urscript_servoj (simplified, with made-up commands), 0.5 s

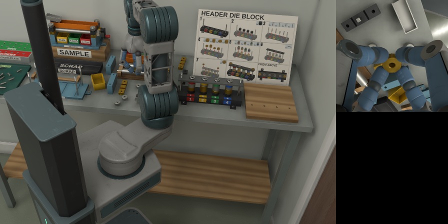R joints -5 -62 -7 118 0 69 -85, 337 279 141, 0 0 -100, -88 47 0, 21, tips 0 -20 156, 20 0 157, 0 21 157, -20 0 157. Torso joints 545. Base. Camera -379 -703 963, 51 56 -65, 76 -65 3
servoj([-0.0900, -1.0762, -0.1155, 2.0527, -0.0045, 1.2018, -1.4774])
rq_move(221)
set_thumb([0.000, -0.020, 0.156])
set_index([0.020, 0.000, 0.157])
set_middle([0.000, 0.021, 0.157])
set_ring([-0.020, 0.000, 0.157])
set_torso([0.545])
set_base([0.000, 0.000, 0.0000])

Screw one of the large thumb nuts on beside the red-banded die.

servoj([0.1520, -0.9865, -0.0427, 1.9039, 0.0022, 1.2785, -2.3670])
rq_move(245)
set_thumb([0.000, -0.009, 0.151])
set_index([0.001, 0.000, 0.147])
set_middle([0.000, 0.001, 0.147])
set_ring([-0.002, 0.000, 0.147])
set_base([0.000, 0.000, -0.0001])
